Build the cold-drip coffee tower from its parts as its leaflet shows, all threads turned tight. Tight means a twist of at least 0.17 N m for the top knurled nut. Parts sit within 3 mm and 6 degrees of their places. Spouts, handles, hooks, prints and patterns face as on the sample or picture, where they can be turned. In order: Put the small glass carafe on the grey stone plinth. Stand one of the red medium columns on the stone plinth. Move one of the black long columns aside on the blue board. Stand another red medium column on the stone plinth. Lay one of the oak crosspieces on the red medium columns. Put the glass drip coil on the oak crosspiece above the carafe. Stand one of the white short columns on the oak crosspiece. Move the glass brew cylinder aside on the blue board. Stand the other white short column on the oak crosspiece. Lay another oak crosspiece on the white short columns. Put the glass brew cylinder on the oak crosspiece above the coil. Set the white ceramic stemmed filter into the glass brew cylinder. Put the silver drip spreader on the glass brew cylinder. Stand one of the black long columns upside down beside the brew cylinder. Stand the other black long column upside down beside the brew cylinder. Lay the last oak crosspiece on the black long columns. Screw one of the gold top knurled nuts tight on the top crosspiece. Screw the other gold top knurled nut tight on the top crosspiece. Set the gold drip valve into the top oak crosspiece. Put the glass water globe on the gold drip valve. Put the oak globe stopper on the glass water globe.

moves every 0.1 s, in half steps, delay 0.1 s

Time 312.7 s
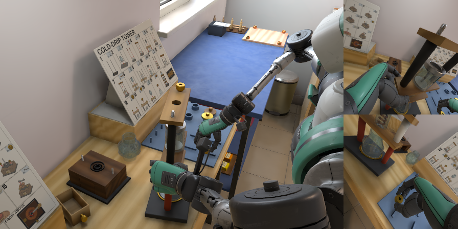C534 R543686474501600500400501501018t516530624i524563625m506561625r490540560l479540554e627603524 L507650411514553584599501483035t514489624i514423625m506455562r490457556l478458551e533574302

R465394489500468500500t500511497l500501498
R464390487500466500500i499494498m500494497r500501498l500501498
R464392487500466500500
R462392488499466498500
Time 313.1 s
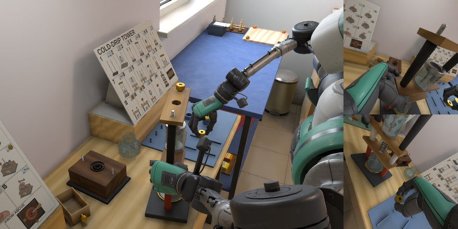C534 R536665472501600500402501479017t516530624i524563625m506561625r490541557l478541552e627595524 L507650411514553584599501483035t514489624i514423625m506455562r490457556l478458551e534574302

R462392488499464498500m500495498r500501499e475458494
R464392487500464500500e469458491
R464392487500466500500
R464394487499466498500
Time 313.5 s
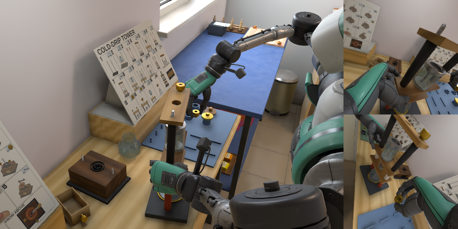C534 R529643469501600501411501455017t516530624i523562625m507561625r490542556l478542551e622586523 L507650411514553584599501483035t514489624i513423625m506455562r490457556l478458551e533574302

R464394487499464498500
R464394485500464500500e451464481
R467396481500466500500
R470404471500468500500 Lt499467493i506533490
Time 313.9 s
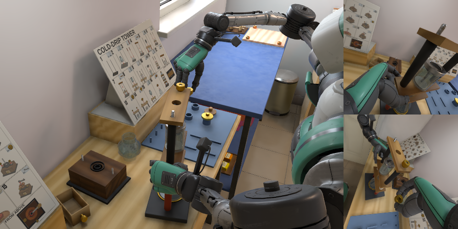C534 R521621467501600501425501434017t516530624i523563625m507561625r490542556l478542551e613580520 L507650411514553584599501484035t514489624i514423625m506455562r490457556l478458551e533574302

R475416457499468498500
R481432436499468498500
R487444416500470500500e442468461
R491460402500472500500e445470457
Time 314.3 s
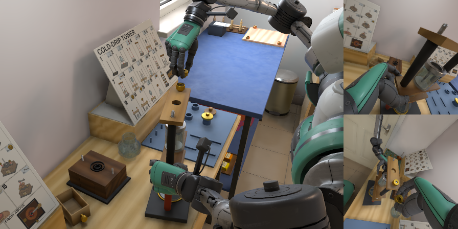C534 R516603458502600501442502418017t516530624i523563625m507561625r490542556l478542551e600574513 L507650411514553584599500484035t514489624i516423625m506455562r490457556l478458551e533574302

R491470395500472500500e441474452
R486484391500470500500e437486448
R481494391498470501500e432490441
R478506393498472501500e432498436
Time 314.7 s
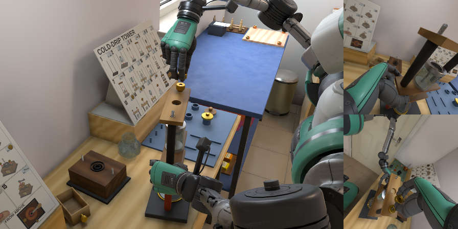C534 R514596437502600501461502408017t516530624i523563625m507561625r490542556l478542551e587568503 L507650411513553583599500484035t514489624i516423625m506455562r490457556l478458551e533574303

R478508401498474501500e439502437 Lt500467494
R482514419500478500500
R486518440500482500500
R492518465498490501500
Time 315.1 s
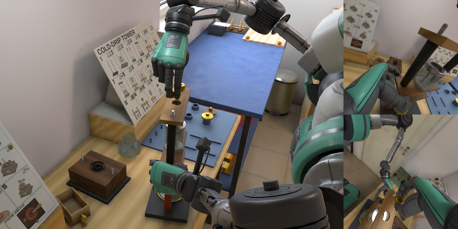C534 R509598416502600501479502402017t516530624i523563625m507561625r490542556l478542551e575568490 L507650411514553584599500484035t514489625i516423625m506455562r490457556l478458551e533574303

R498514485498496501500
R501508497 Lt501466493i503532490
R500504500
R500502500
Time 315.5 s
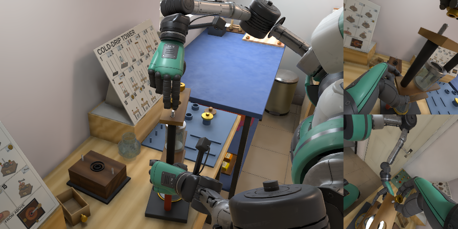C534 R508601412502600501484501401017t516530624i523563625m507561625r490542556l478542551e571570487 L507650411514553583599500484035t515489625i516423625m506455562r490457556l478458551e534574302

hold
hold
Rt499511497i500496499r499501500
hold
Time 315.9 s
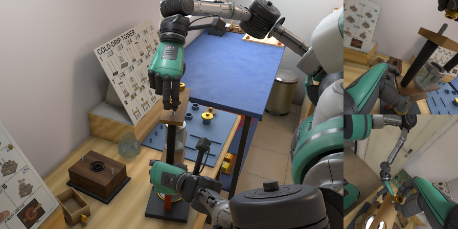C534 R508601411502600501484501401017t516530624i523563625m507561625r490542556l478542551e571570487 L507650411514553583599500484035t515489625i516423625m506455562r490457556l478458551e533574302

hold
hold
R501502502
R501506502
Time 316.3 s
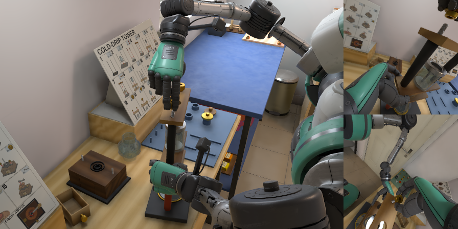C534 R508601411501600501484501401017t515530624i524563625m507561625r489543556l478542551e571570487 L507650411514553583599500484035t515489625i516423625m506455562r490457556l478458551e533574302

R503508501
R503510501
R501510502
R501512502 Lt502466493
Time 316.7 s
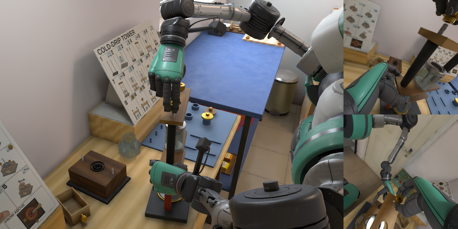C534 R508603412501600501484501401017t515530624i524563625m507561625r489543556l478542551e571571488 L507650411514553583599500484035t515489625i516423625m506455562r490457556l478458551e533574302

R501510502
R501510502t501511497m499494498
R500510500
R500508500e504498502
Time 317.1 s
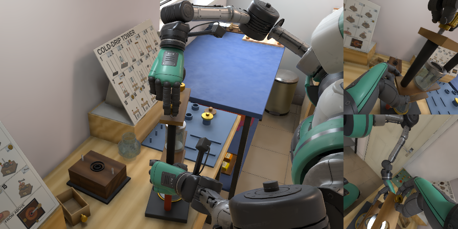C534 R508606412502600501484501401017t515530624i524563625m507561625r489543556l478542551e571572488 L507650411514553583599500484035t515489625i517423625m506455562r490457556l478458551e533574302

R501504502
hold
R500500500
hold
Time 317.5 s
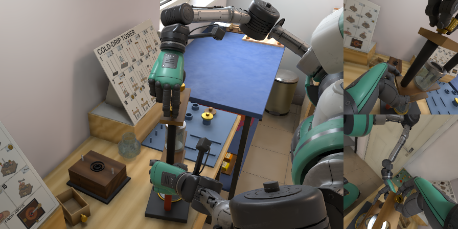C534 R508607412501600501484501401017t515530624i524563625m506561625r489543556l478542551e571572489 L507650411514553584599500484035t515489625i517423625m506455562r490457556l478458551e534574302

hold
R501500502500510500500
R501500502500522500500
R502498503501542502500 Lt503466493
R501498502501564502500e543448516
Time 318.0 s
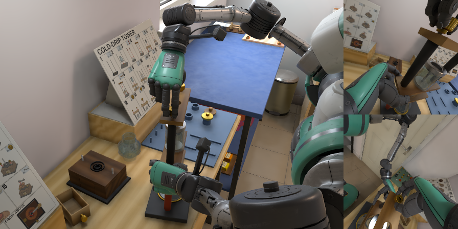C534 R508607412502600501477501403017t515530624i524563625m506561625r489543556l478542551e573571490 L507650411514553584599500484035t515489625i517423625m506455562r490457556l478458551e533574302

R501500502500586500500
R503498501500600500500e563402480
R503498501500606500500
R502498499500608500500
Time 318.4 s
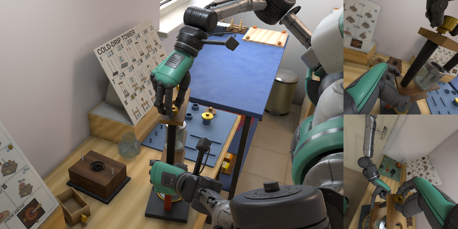C534 R508607412502600501428502431017t515530624i524563625m506561625r489543556l478542551e583557490 L507650411514553583599500484035t516489625i517423625m506455562r490457556l478458551e534574302

R502498499500608500500e535420409
R502500499501608502500e503460422
R502500499501610502500e469498439
R500498500500610500500e452514438
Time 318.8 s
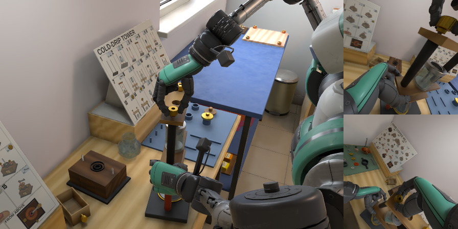C534 R508607413501600501400501500017t515530624i524563625m506561625r489543556l478542551e590541474 L507650411514553584599500484035t516489625i517423625m506455562r490457556l478458551e533574302

R500498500500610500500
R499498498500606500500e445526424
R501498497500592500500e437548448
R500500500499572498500e440556469
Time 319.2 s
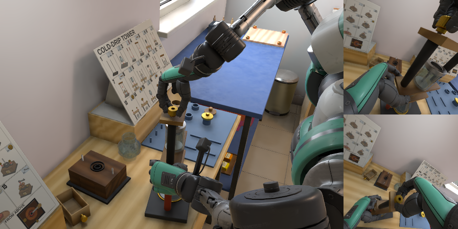C534 R508607413500600501428499570017t514530624i524562625m506560625r489543556l478542551e580544460 L507650411514553584599500484035t516489625i517423625m506455562r490457556l478458551e533574302

R501500502499542498500t504512497i499496499
hold
hold
hold
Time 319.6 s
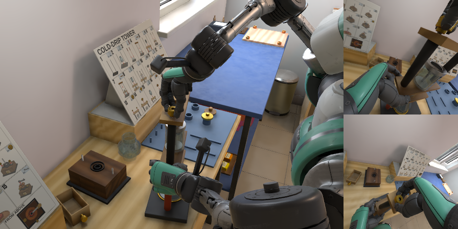C534 R508607412500600501455498589017t514529624i524562625m506560625r489543556l478542551e573551456 L507650411514553584599500484035t516489625i517423625m506455562r490457556l478458551e534574302

R500500500501496497500t501507499i499498500m500497499e492510505
R501500497501490497500t500501500i500499500m500499500e488516515
R502500499499474498500t500499500i500501500m500501500e487520536
R502500499498456497500t500499500i500502500m500502500e488526557
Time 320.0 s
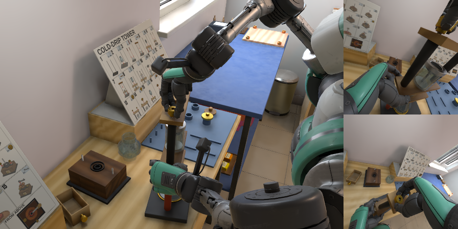C534 R508607412500600502453498588018t515529625i524562626m506560625r489543556l478542551e572552457 L507650411514553583599500484035t516489625i517423625m506455562r490457556l478458551e534574302

R500500500498432497500t500498500i500502500m500503500 Lt504466492i502532490
R501502502499412498500t500497500i500502500m500503500
R502500503500402500500i500503500m500504500
R504500502500400500500m500504500r500499501l500500501
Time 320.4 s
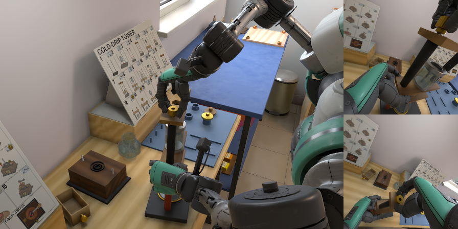C534 R508607412501600502419500559023t515527625i524565626m506564625r489543556l478542551e572557471 L507650411514553584599501483035t516489625i514423625m506455562r490457556l478458551e533574302

R501498502500400500500i500502500m500504500r500498503l501498503e519544587
R500500500497400499500i500502500r500499503l500499503
R498500501497400499500r500499506l501498505e509554560
R499500503499400498500l501499503
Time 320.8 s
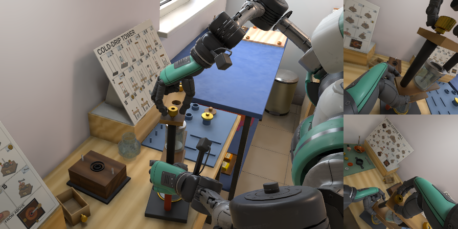C534 R509607412501600502400501491028t515525625i524568626m506568625r490541559l478540553e575565488 L507650411514553584599501483035t515489624i514423625m506455562r490457556l478458551e534574302

R498498501499400498500r500500504
R498500501499400498500r500500502l500500502 Lt503467493
R498500501497400499500r500500502l500500502
R498500501498398501500
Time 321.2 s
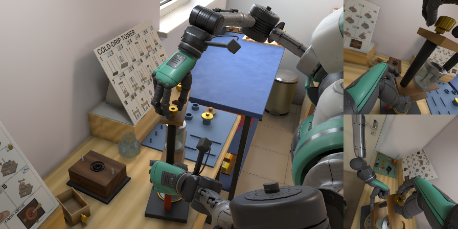C534 R509607412501600502431502427029t515525625i524569626m506569625r490541564l478539557e573578495 L507650411514553583599501483035t515489624i514423625m506455562r490457556l478458551e534574302

R499500498500398500500r500500501l501500502e458532451
R499500498500398500500r500499501e457510435
R499500498500400500500
R499500498500402500500
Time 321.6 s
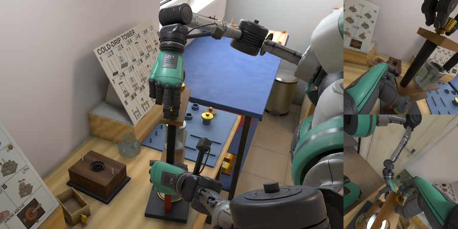C534 R508607412501600501497501400029t515525625i524569626m506569625r490541565l479539559e565586486 L507650411514553583599501483035t515489624i514423625m506455562r490457556l478458551e534574302

R501500497500416500500e468486411
R501498497501434502500e483468428
R500498500501462502500
hold
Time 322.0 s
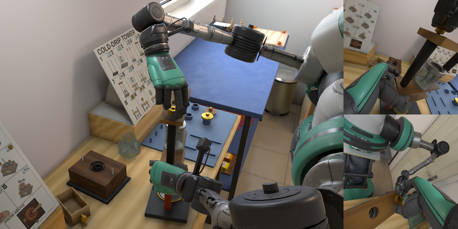C534 R508606412501600501554500416029t515525625i524569626m506569625r490540566l479539560e559583469 L507650411514553584599501483035t515489624i514423625m506455562r490457556l478458551e533574302

hold
hold
hold
R500498500501504502500t500503500i500496500m500497500e500492504
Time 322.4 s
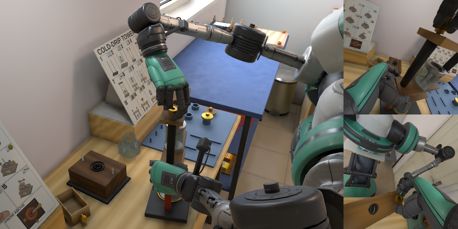C534 R508606412501600501559500420029t515525625i524569626m506569625r490540566l479539560e559583467 L507650411514553583599501483035t515489624i514423625m506455562r490457556l478458551e534574302

R500498500500506500500t500506500i500494500m500495500e506486510 Lt502467493
R500498500500508500500i500494500m500495500e506488510
R500500500500508500500t500505500i500494500m501495500e505492511
R500500500500508500500t500502500i500499500m501495500
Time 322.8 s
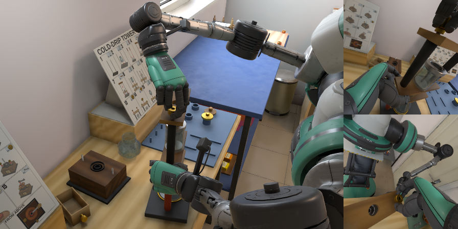C534 R508606412501600501556501417020t515530625i524564626m506564625r490540566l479539560e559581468 L507650411514553584599501483035t515489624i514423625m506455562r490457556l478458551e534574302

R501500502500512500500t500500499m500495500
R501500502500528500500t501504499i499495499m500499499
R499500503500546500500t501509498i499493498m499497498r500500498l500500498
R499500503500574500500t502514496i499491497m500495497r500500497
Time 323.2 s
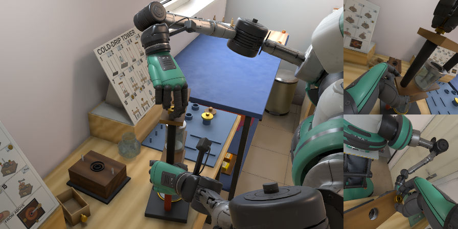C534 R508606412501600501543501410018t514530624i524563626m507562626r490540566l479539560e561580472 L507650411514553584599501483035t515489624i514423625m506455562r490457556l478458551e533574302

R501500502500596500500l501500497
R502498503498606501500t503512497m500495498r500500497e559470586
R504498502498608501500i498492498r500500497l501501497
R503498501499608503500
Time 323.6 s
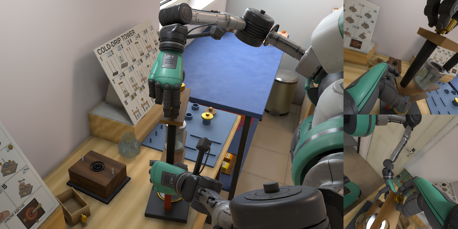C534 R508607412501600502478502402016t514531624i525563626m507562625r490540562l479539556e569578488 L507650411514553584599501483035t515489624i514423625m506455562r490457556l478458551e534574302

R503498501499608503500r500500497l500500498e559416515
R503498498498608501500l500500498
R503498498498610501500r500501497l500500498
R502500496500610500500e533406432 Lt501467493
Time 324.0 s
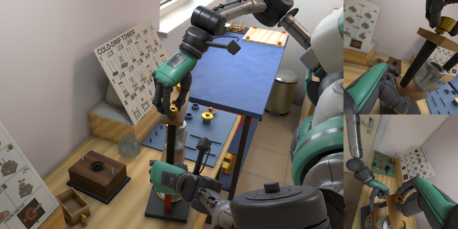C534 R508607412502600501416502446016t514531624i524563626m506562625r490540559l479540553e580562492 L507650411514553583599501483035t515489624i514423625m506455562r490457556l478458551e534574302

R502500496501608502500t504512497r500501498l500501498
R502498496501608502500e511430397
R501500497501610502500
R501500497502610499500r500502499l500501499e473486401
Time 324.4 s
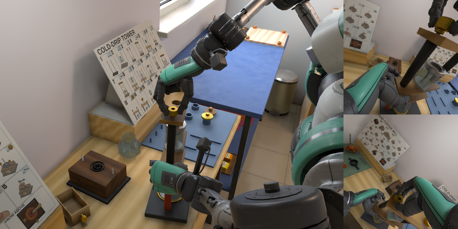C534 R509607413501600500402501521016t514531624i524563626m506562625r490541557l478541551e585546477 L507650411514553583599501483035t514489624i513423625m506455562r490457556l478458551e534574302

R500498496502608499500e444526422
R498500497502608499500e423558437
R498500497500606500500e420576444
R499500498500594500500e433576450
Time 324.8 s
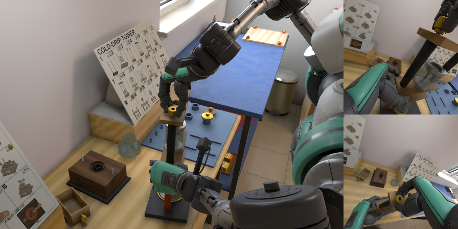C534 R509607412501600501444500583016t514531625i524562626m506561625r490543556l478542551e576548460 L507650411514553583599501483035t514489624i513423625m506455562r490457556l478458551e533574302

R499500498502574499500
R499500498502542499500
Rt506513496
hold
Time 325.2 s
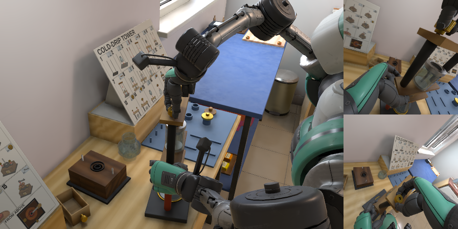C534 R509607412500600501484499599016t513531625i524562626m506561625r490543556l478542551e567559452 L507650411514553584599501483035t514489624i513423625m506455562r490457556l478458551e534574302

hold
R499498498500496500500t502507499i499496499m500498499
R498498497500490500500t499500500i500499500m500501500
R499498498500474500500t499499500i500501500
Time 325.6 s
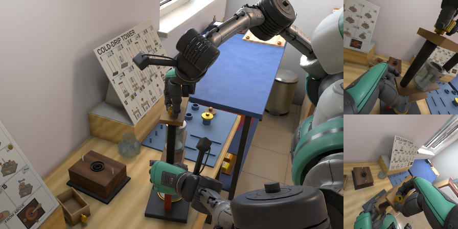C534 R509606412500600501482499598017t514530625i524563626m506561625r490543556l478542551e567559451 L507650411514553584599501483035t514489624i513423625m506455562r490457556l478458551e534574302

R499500498501454497500t500499500i500501500m500502500
R500500500501430497500t500498500i500502500m500502500
R500500500500410500500t500497500i500502500m500503500
R501498502500400500500t501495500i500505499m500506500r500500503l500499503
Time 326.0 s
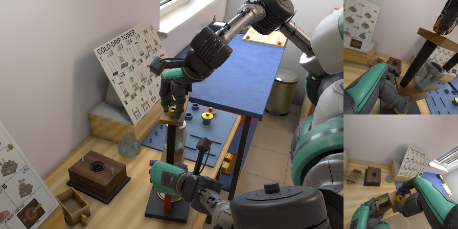C534 R508607412501600502447499585022t514528625i524565626m506564625r490543556l478542551e568557459 L507650411514553584599501483035t514489624i513423625m506455562r490457556l478458551e534574302

R501500502500400500500t501497500r500499504e523508594
R501500502500400500500m500503500r500498507l501498506
R500498500499398498500i499500500l501499503
R499500503499398498500m500499500r499501503l500500503e519546583
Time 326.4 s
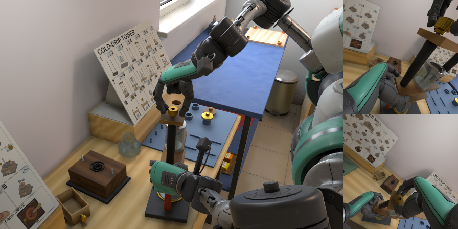C534 R509607412501600502404500528030t514525625i524570625m506570625r490541562l478540556e573559478 L507650411514553584599501483035t514489624i513423625m506455562r490457556l478458551e533574302

R499500503497400499500i500499500r500500502l500500502 Lt500467493i506533490
R498500501498400501500r500500502
R498500501500400500500t501500500r500499502
R497500502499400498500l501500501
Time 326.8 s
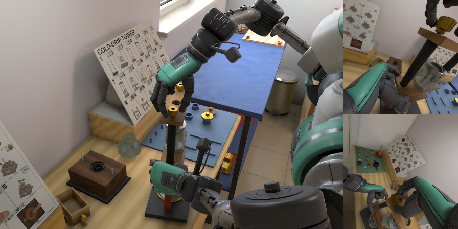C534 R509607412500600502410501457029t514525625i524569625m506569625r490541565l478540558e575570492 L507650411514553583599500484035t514489624i516423625m506455562r490457556l478458551e534574302

R498500501499398498500
R498502501499398498500e466554479
R497502499500398500500l500499501
R499500498500398500500
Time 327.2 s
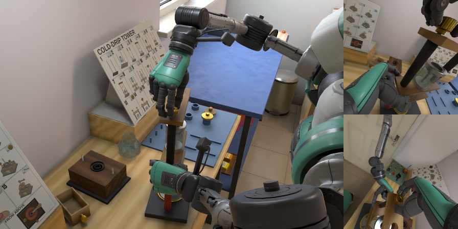C534 R508607412501600502461502408029t515525625i524569625m506569625r490541566l479540559e570583493 L507650411514553583599500484035t514489624i516423625m506455562r490457556l478458551e534574302

R499500498500398500500
R500500500500398500500e458500413
R500500500500400500500e466480404
R501498497500414500500e478462408 Lt501467493
